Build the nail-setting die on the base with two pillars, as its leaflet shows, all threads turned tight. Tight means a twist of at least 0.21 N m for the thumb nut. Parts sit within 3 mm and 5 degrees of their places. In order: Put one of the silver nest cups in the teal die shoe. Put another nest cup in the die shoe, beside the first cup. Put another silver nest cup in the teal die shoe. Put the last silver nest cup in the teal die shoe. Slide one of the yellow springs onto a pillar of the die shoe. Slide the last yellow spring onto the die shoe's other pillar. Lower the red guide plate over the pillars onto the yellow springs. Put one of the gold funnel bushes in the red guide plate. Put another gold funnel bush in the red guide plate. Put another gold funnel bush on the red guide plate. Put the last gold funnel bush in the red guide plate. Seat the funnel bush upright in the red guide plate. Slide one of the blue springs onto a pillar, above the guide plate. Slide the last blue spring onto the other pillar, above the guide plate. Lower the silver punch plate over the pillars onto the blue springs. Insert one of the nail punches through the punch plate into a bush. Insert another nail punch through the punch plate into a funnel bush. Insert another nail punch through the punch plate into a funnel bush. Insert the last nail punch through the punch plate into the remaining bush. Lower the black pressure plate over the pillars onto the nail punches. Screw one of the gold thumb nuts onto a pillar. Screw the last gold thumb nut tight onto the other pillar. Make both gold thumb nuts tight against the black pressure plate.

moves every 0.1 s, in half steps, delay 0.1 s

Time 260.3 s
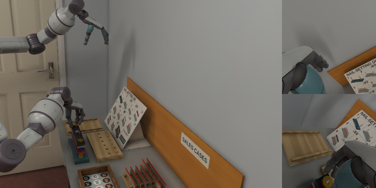C520 R407690628500600499548501588035t522530654i534585655m510585654e369666500 L429578703500600499411499455119t522514652i530370654m506370654e320590727

Ri500494500
R499502498501498502500t500501500i500493500m500495500
Ri500493499m500495500
Ri500498499m500495500
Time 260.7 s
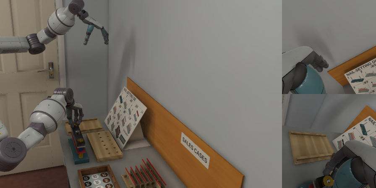C520 R407690628499600500540501592025t521534654i534578655m510580654e371663498 L429577703500600499411499455119t522514652i530370654m506370654e320590727

Rt501511497i499494498m499496498
Rt502524493i498489496m499492496
R499500498500506500500t503530491i498486496m499489495
R500500500500522500500t503524493i498488496m499491496
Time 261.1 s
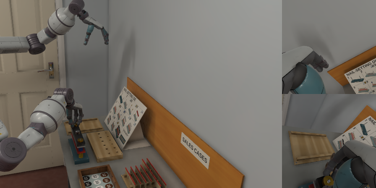C520 R407690628499600500540501592020t521536653i534576654m509577654e370663498 L429578703500600499411499455119t522514652i530370654m506370654e320590727

R501500502500542500500
R501500502500564500500t503524492i497487496m500490496
R501500502499580498500
R503500500499588498500t505527491i497487495m500488495
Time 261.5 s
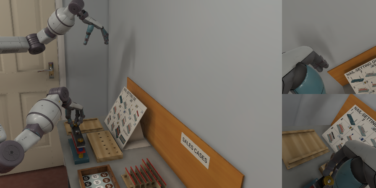C520 R407690628498600500567501574019t519537653i534575654m509578654e366669501 L429577703500600499411499455119t522514652i530370654m506370654e320590727

R503500500499590498500t508530489i497486494m499486494
R503500500497590500500t511532488i497486494m498485493e464546597
R502500499496584498500t514532489
R501500502496568498500t516531489i496484494
